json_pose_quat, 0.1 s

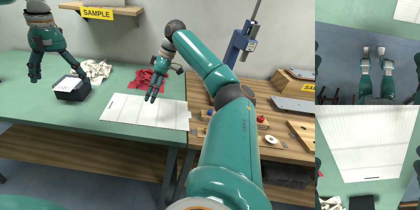R 630 -184 107, -2 27 -96, -99 13 5, 126, tips 0 -75 146, 12 74 147, -12 74 147. L 515 106 202, 0 0 -100, 0 -100 0, 126, tips 0 75 145, 12 -74 147, -12 -74 147. Base. Camera 77 -172 458, 79 -5 -61, -1 -100 7
{"right": {"position": [0.630, -0.184, 0.107], "rotation": [0.082, -0.651, 0.747, 0.107], "gripper": 0.126, "thumb": [0.000, -0.075, 0.146], "index": [0.012, 0.074, 0.147], "middle": [-0.012, 0.074, 0.147]}, "left": {"position": [0.515, 0.106, 0.202], "rotation": [0.000, 1.000, 0.000, 0.000], "gripper": 0.126, "thumb": [0.000, 0.075, 0.145], "index": [0.012, -0.074, 0.147], "middle": [-0.012, -0.074, 0.147]}, "base": [0.000, 0.000, 0.000]}

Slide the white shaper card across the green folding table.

{"right": {"position": [0.632, -0.184, 0.103], "rotation": [0.083, -0.650, 0.748, 0.107], "thumb": [0.000, -0.073, 0.146], "index": [0.012, 0.072, 0.147], "middle": [-0.012, 0.072, 0.147]}, "left": {"position": [0.513, 0.105, 0.201], "rotation": [0.007, 1.000, 0.000, 0.003], "thumb": [0.000, 0.073, 0.145], "index": [0.012, -0.072, 0.147], "middle": [-0.012, -0.072, 0.147]}}
